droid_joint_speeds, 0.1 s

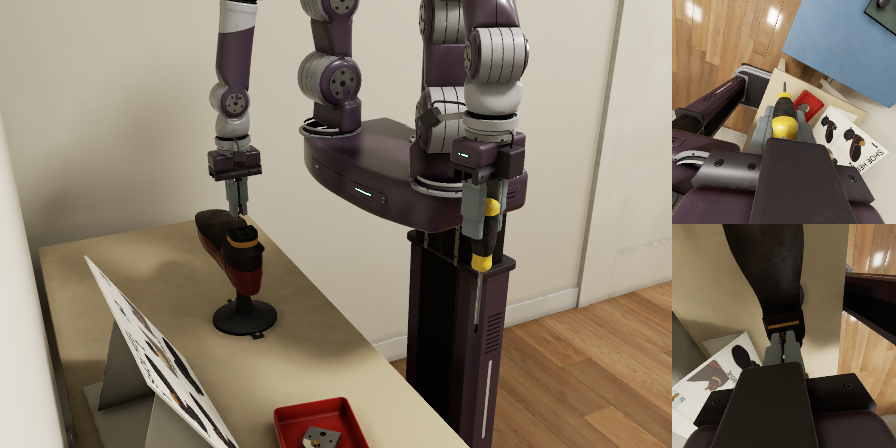R joints 2 -1 47 124 3 10 92, 275 -196 260, -1 1 -100, -99 11 1, 8. L joints 60 -14 23 125 0 46 38, 179 397 420, 0 0 -100, 99 14 0, 29. Torso joints 837. Base. Camera 798 1022 795, -48 -78 -40, -85 53 -1

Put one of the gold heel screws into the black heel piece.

[0.00, 0.00, 0.00, 0.00, 0.00, 0.00, 0.00, 1.00, 0.00, 0.00, 0.00, 0.00, 0.00, 0.00, 0.00, 1.00, 0.000, 0.000, 0.000, 0.00]
